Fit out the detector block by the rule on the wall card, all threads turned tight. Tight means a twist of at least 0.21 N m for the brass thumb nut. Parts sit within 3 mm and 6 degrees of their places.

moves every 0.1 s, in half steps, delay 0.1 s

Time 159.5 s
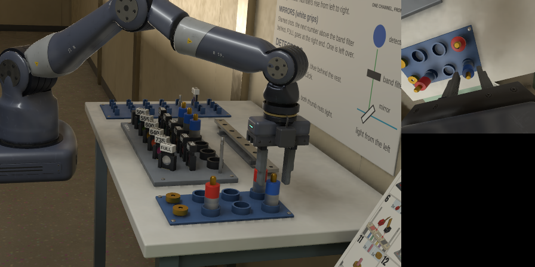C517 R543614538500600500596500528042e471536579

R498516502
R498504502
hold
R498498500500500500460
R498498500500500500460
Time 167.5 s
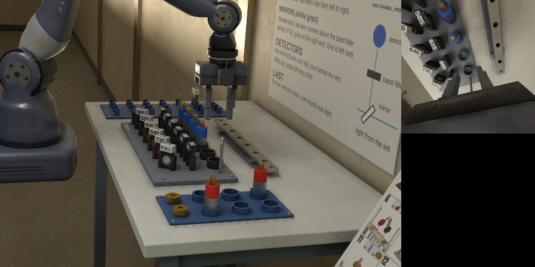C517 R517599598500600501596500528042e443500612

R546500399
R546500399
R546502399
R546502399
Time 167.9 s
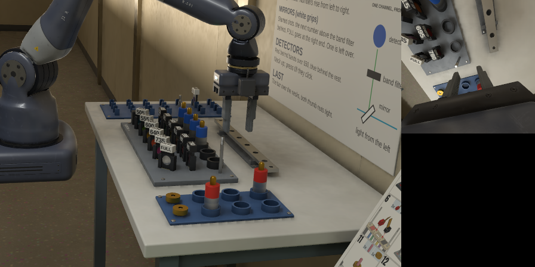C517 R527599576500600501596500528042e453506602

R546502403498502500500
R538512417
R529524437
R515528464
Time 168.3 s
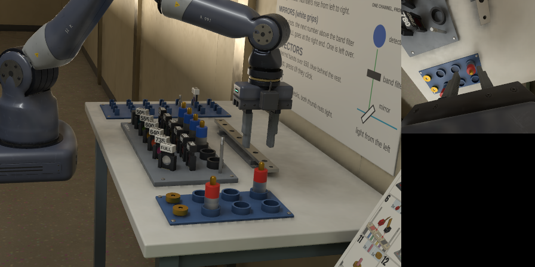C517 R537601557499600500596500527042e463518591

R506524486
R500512500
R498504502
hold
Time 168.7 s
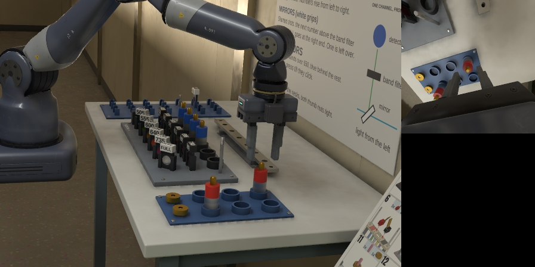C517 R538606554500600500596500527042e466522588

hold
hold
hold
R498498502
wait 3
R498512500500498500500
R496526500
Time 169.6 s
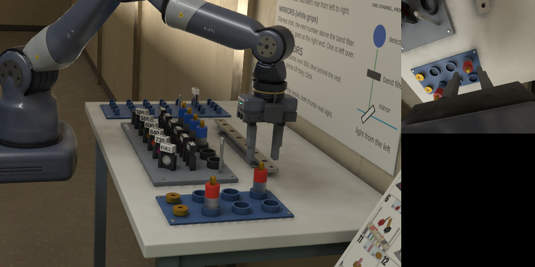C517 R538606554500600500596500528042e466522589

R496540502
R498544502
R500538502
R500524500
